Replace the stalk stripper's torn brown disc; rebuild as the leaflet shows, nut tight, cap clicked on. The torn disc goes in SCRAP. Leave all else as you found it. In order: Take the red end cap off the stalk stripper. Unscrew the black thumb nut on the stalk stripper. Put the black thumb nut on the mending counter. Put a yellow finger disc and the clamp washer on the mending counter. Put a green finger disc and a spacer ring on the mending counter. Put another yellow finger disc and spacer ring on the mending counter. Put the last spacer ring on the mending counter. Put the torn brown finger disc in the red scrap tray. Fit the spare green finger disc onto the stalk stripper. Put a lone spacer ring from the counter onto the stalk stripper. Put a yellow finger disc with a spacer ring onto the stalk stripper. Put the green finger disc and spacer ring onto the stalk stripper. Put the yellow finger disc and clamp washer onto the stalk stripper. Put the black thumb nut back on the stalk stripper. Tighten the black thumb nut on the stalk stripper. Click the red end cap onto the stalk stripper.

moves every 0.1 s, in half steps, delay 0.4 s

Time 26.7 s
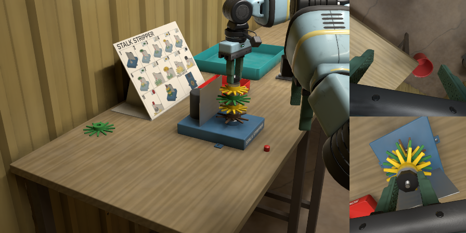C525 R545611548500600500441500419033e621557564 L563588435499600500488500401110e565569366

R502500500500380500500
R502500500500378498500
R502500500500380498500
R502500500500380500500e495516505
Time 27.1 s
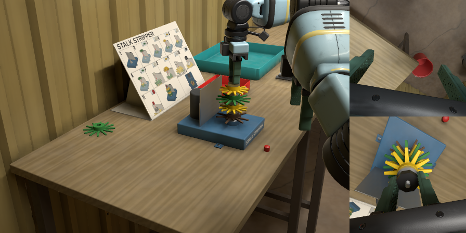C525 R545611548500600500525500403033e620560566 L563588435499600500488500401110e565569366

R502500500500380500500
R502500500500380498500
R502500500500380500500
R502500500500380500500
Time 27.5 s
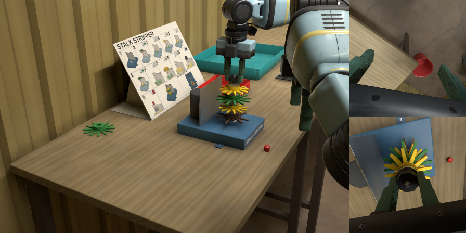C525 R545611548500600500591500459033e620563567 L563588435499600500488500401110e565569366

R502500500500380500500e495514503
R502500500500380500500
R502500500500384500500
R502500500500412500500
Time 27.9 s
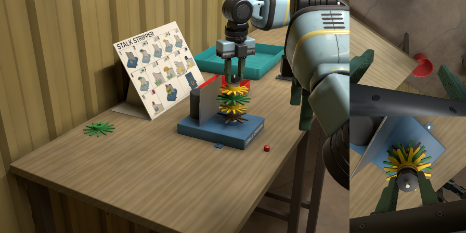C525 R545611548500600500589501545033e620565568 L563588435499600500488500401110e565569366

R502500500500444500500
R502502500500472500500
hold
hold
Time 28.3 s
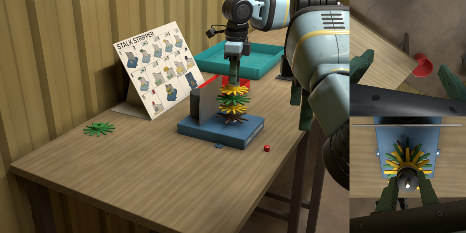C525 R545611548500600500522500597033e619567569 L563588435499600500488500401110e565569366

R502502500502502500514
R502502500502502500513
R500500498500500500500
hold
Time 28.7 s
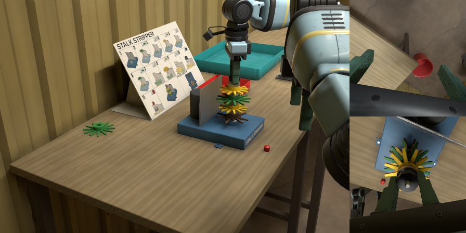C525 R545611548500600499496501600033e619568569 L563588435499600500488500401110e565569366

R500500500500508500500
R500500500500550500500
R500500500500594500500e498498499
R500498500500616500500
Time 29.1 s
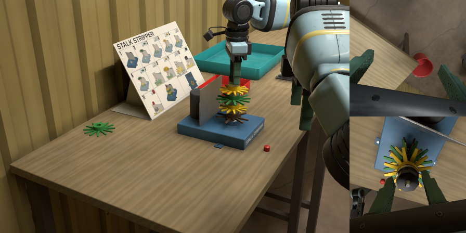C525 R546611548500600500496500600046e619568569 L563588435499600500488500401110e565569366

R500500500500620500500
R500500500500620500500
R500500500500622500500
R500498500502620500500e501492498
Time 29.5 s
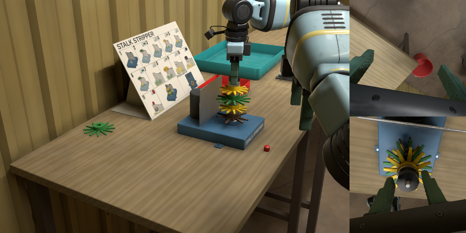C525 R545611548500600500530500595046e619567568 L563588435499600500488500401110e565569366

R500500500502620500500
R500502500500620500500
R500500500500620500500
R500498500500620500500
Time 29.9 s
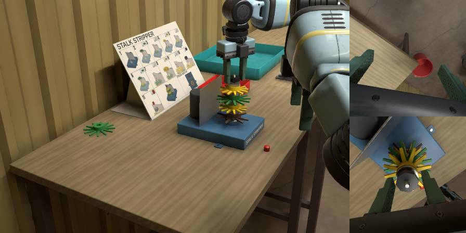C525 R545611548500600499593500536046e620565568 L563588435499600500488500401110e565569366

R500500500500620500500
R500500500500620500500e503492497
R500500500500620500500
R500500500500620500500
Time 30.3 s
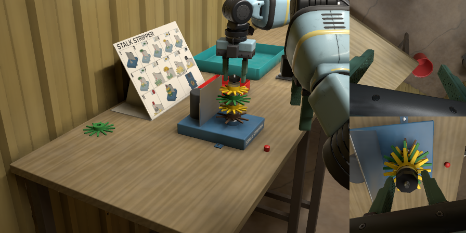C525 R545611548500600500587500450046e620563567 L563588435499600500488500401110e565569366

R500498500500620500500
R500500500502620500500
R500500500502620500500e500488494
R500500500500620500500
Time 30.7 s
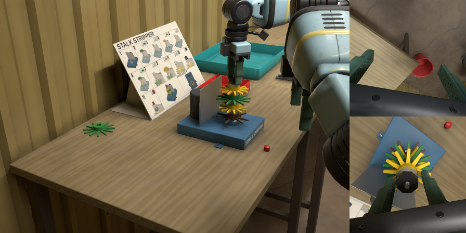C525 R545611548500600500516500401046e620560566 L563588435499600500488500401110e565569366

R500500502500620502500
R500500500500620502500
R500500498500620500500
R500500500500620500500
